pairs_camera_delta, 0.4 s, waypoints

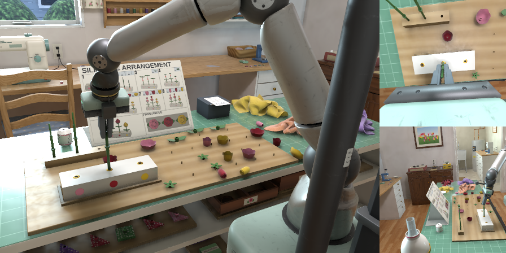R -225 17 843, -14 80 59, 89 -15 42, 7. Camera 526, 3 -92 -39

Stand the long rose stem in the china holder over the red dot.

position x=+0 y=+6 z=+2 rotation rx=+0.0 ry=-0.1 rz=+0.1 grip=+13
